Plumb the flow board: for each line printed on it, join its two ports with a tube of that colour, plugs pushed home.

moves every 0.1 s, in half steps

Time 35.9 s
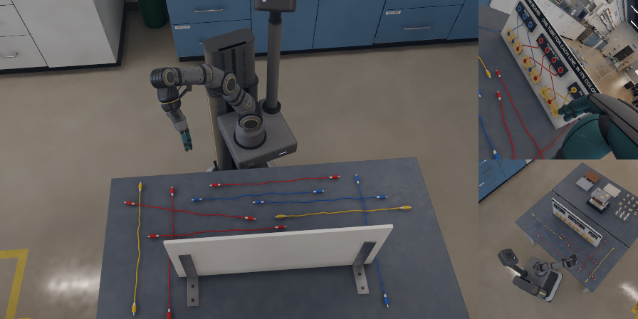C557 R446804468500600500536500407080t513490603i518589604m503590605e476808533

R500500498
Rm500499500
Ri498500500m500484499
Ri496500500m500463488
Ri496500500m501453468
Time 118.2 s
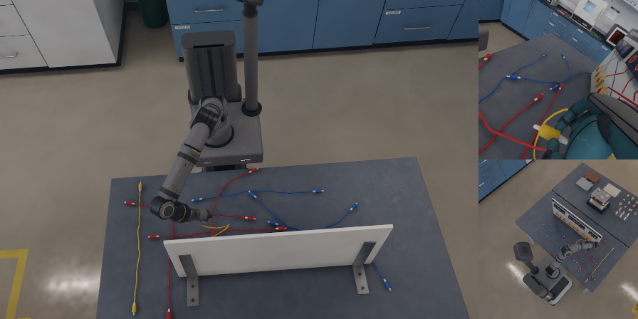C557 R456856417499597524599504490002t515528590i516548592m505538552e464791473

R473426483510574504500
R475434481510574502500
R477442479510574502500e503476524
R479448479512574501500
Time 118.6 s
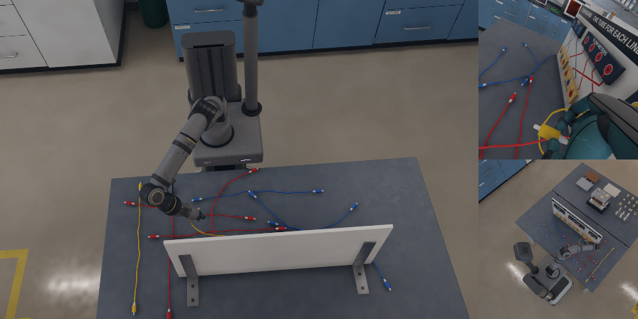C557 R453845415508596528587507451002t515528590i516548592m505538552e463786477

R483456477510574502500
R485462477510574500500
R489470476508574500500
R491476474508574500500
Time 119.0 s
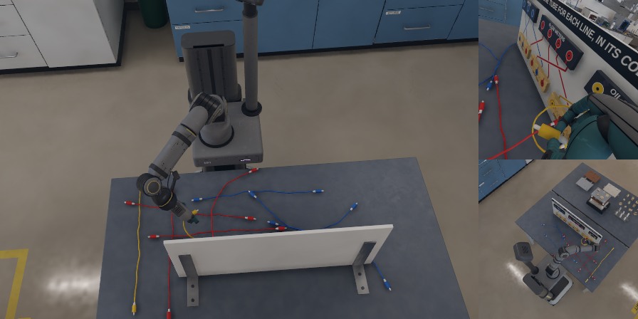C557 R451839411519594528561511421002t515528590i516548592m505538552e465783481

R495484474508574500500
R497488476506574498500
R501492476506574498500e527478533
R503496478504574498500e529480535
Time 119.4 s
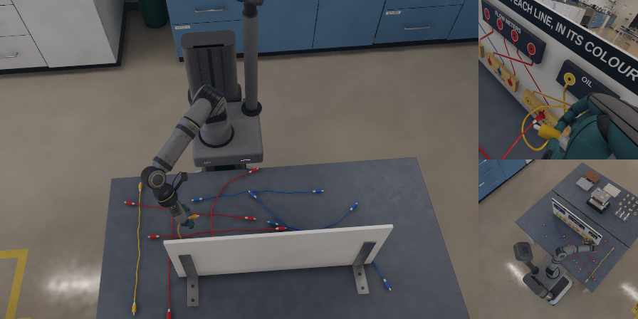C557 R451838407530593521525514404002t515528590i516548592m505538552e468779486

R505500478504574500500e532480537
R507502480502574500500e530480539
R509504480500576500500e530482541
R511504482498576500500e532484541
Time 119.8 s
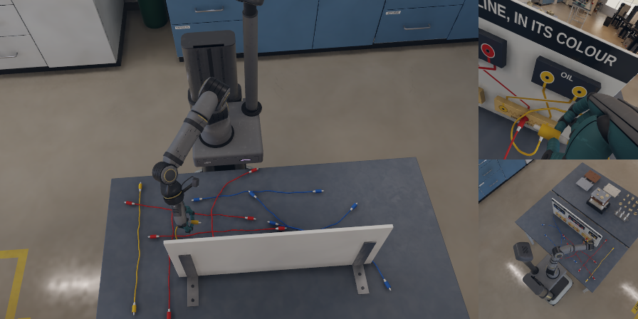C557 R453838403537593509485515402002t515528590i516548592m505538552e472776492

R513504483496576500500e536488539
R515504483494574502500
R515504485492574502500
R517504485490574502500
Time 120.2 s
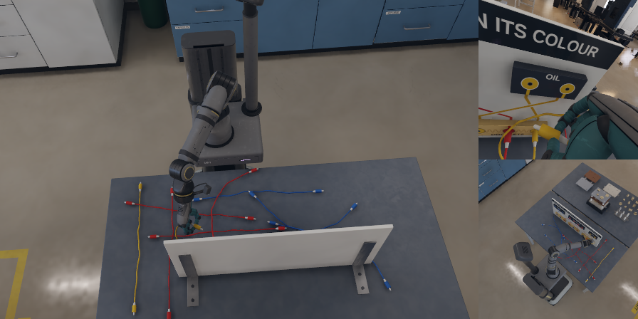C557 R455839400536593491447512416002t515528590i516548592m505538552e479775497

R517502487488574503500
R519498487486574503500
R519496487484574503500
R519494487482574503500e626578493
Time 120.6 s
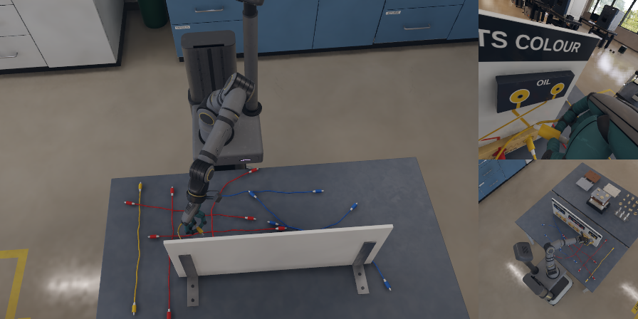C557 R458839398527592472418507443002t515528590i516548592m505538552e493779499

R521492487482574503500
R521490487480572503500
R520492489480568503500
R518492489482562503500
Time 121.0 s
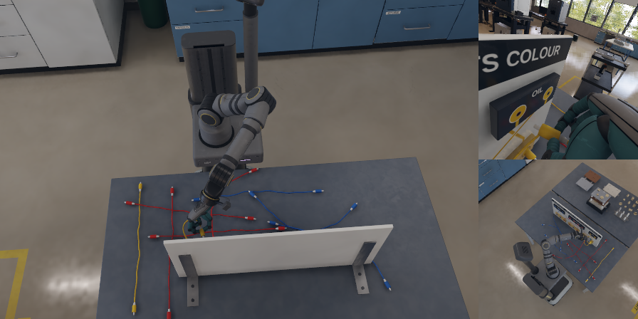C557 R460838395511589455402501478002t515528590i516548592m505538552e511794497

R519492485488546503500
R519490481492532500500
R513494485496518500500
hold
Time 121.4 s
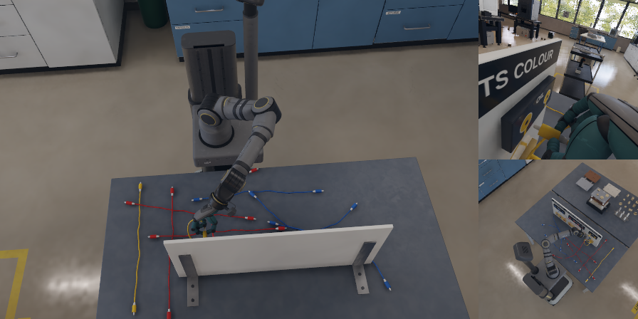C557 R463837393502586450400500496002t515528590i516548592m505538552e516803493

hold
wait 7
R498500494
R498500490
R499500486
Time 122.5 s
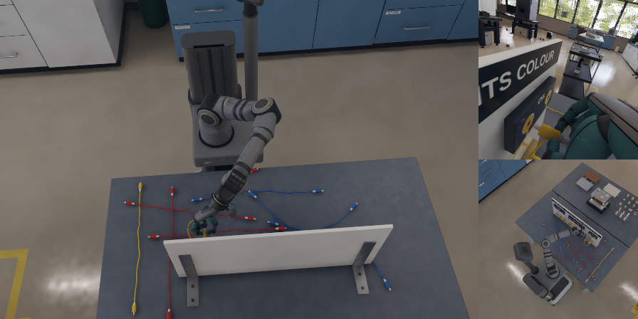C557 R463836392502586449400500497002t515528590i516548592m505538552e516804492

R499500486
R499500486498502500500
R499498488496504500500
hold
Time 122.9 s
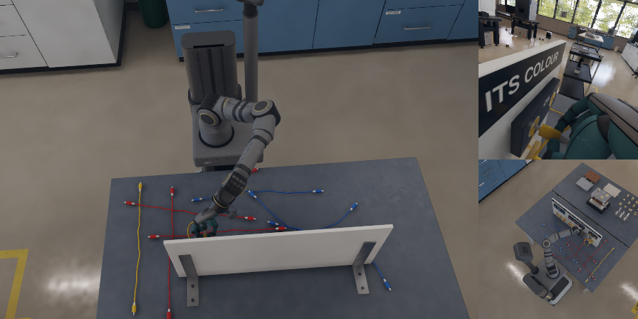C557 R463836390501586449400500497002t514528590i516548592m505538552e515805491

hold
R500500494
hold
hold
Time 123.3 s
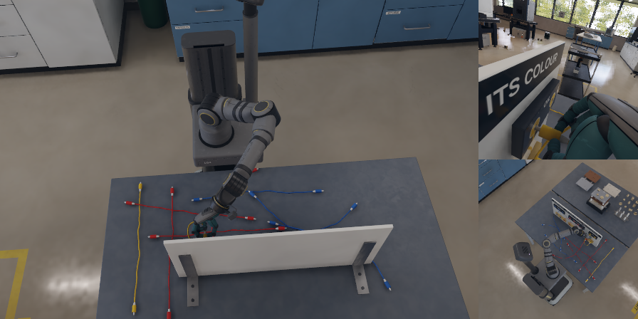C557 R463836390500585448400500499002t514528590i516548592m505538552e515805490

R500500492496504500500t504518490i504483488
R502500490492508500500t506526481i506476479m500500501
R503500486490512500500t506528478i507474476
R503500484488514499500t506529477i507474475
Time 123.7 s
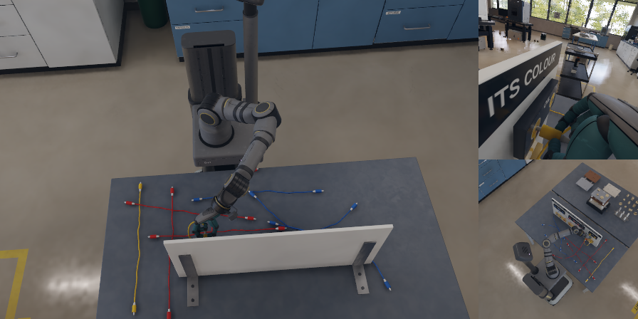C557 R464836389498584445400500503002t513529590i515548592m505538553e516807490

R503500482488514499500
R503500482488514501500m500500499
R503502482490510500500
hold
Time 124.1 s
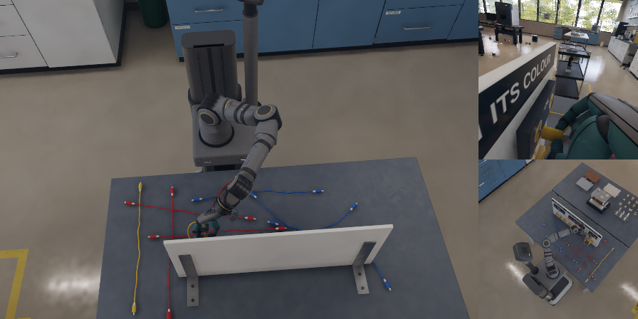C557 R464836389494580441401500510001t511530590i515549592m505538552e517810489

hold
R501500486
hold
hold
R501500484498502500500
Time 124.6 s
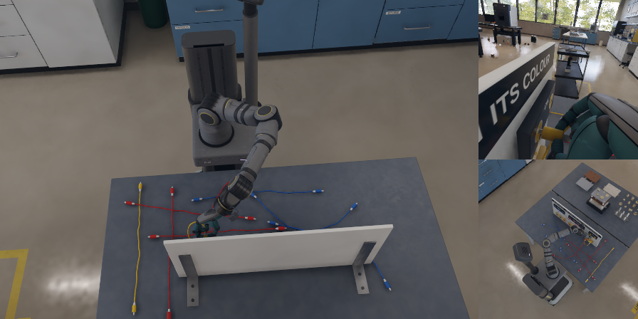C557 R464836388494580440401500511001t510530589i515549592m505538552e517811489

R501500482496504500500
R501500480496508500500
R503500478496508500500
R505502476498506500500
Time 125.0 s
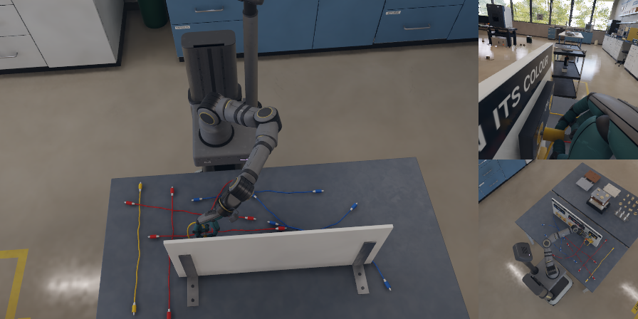C557 R464836388491579439401501515000t508531589i515549592m505538552e517812488

R507502474
Rt511526480
hold
hold
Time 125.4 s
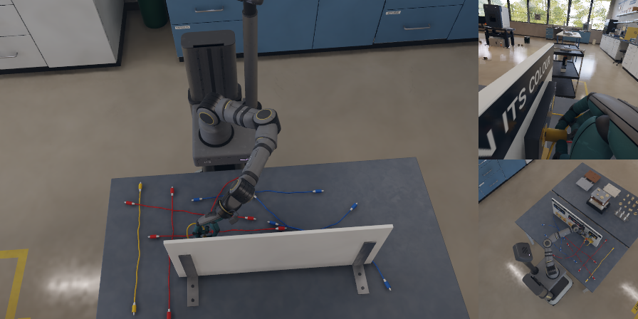C557 R464836386490578439401501517000t506532588i515549591m505538552e517813487

hold
hold
R500500496500484500500
R494500504500472500500t510519487i505476483
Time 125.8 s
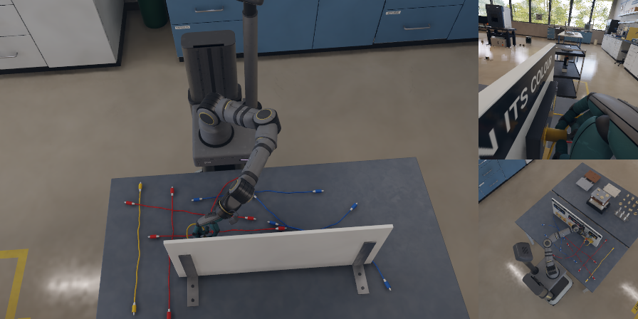C557 R464836386492578438401501514000t507532588i515549591m505538552e517813487

R492500506500474500500t504507497i502490496
Rt499500499i500500501
Rt498500499i499501500
Rt498500499i499502500
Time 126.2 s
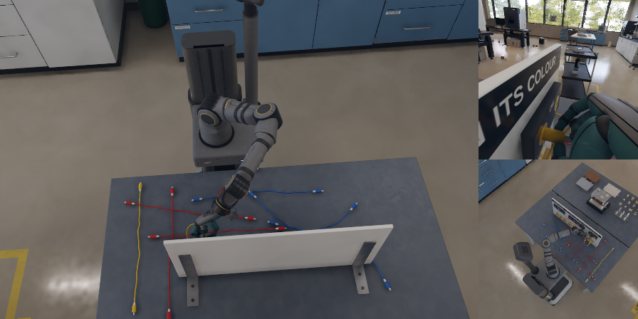C557 R464836387498578438400501504003t506529589i515551592m505538552e517809490

Rt499500499i499502499
Rt501495500i499505499m500500502
Rt504490502i498510499m500499505
Rt507489502i499507500
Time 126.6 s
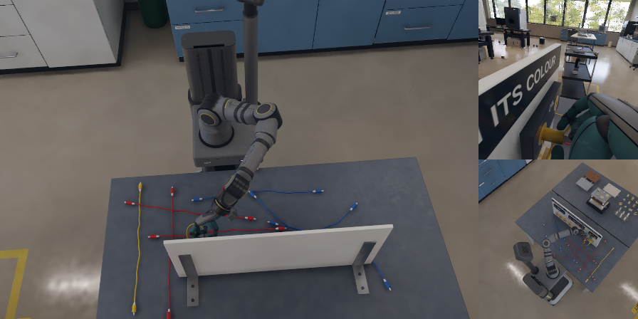C557 R463836387498578438400501504013t508522590i514558591m505537555e517809490

Rt506495501i500503500m500500505
R498498500t504500500m500500505
R496488510m500500502
R497472524t501501500m500500503
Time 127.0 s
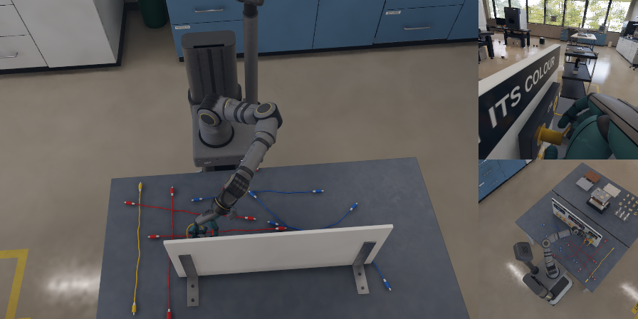C557 R463835388498578438400501504016t513520590i514559591m505537560e517808491

R496450544m500500503
R494436558
R494448548
hold
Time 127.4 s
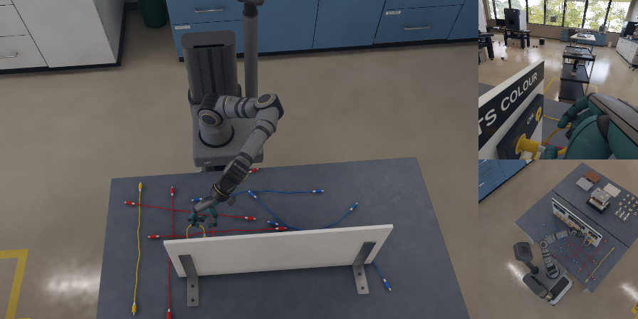C557 R463827395498578438400501504015t514520590i514559591m505537563e518804497

R496488510
R498496502
hold
hold
B499499500
